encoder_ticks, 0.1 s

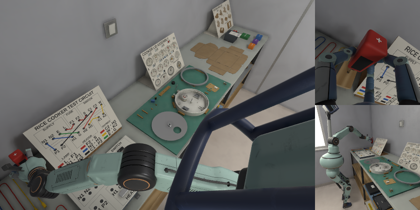R joints -37 54 63 78 -34 25, 734 396 225, 92 3 -40, 4 -100 0, 37, tips 0 -36 147, 11 18 142, -14 17 143. Torso joints 283. Base. Camera 106 337 967, 39 -54 -74, -79 -62 4
1632,2666,2763,2931,1663,2332,37,0,-36,147,11,18,142,-14,17,143,283,0,0,2048

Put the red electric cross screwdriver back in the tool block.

1634,2682,2764,2906,1660,2362,22,0,-25,144,13,13,142,-12,11,141,283,0,0,2048
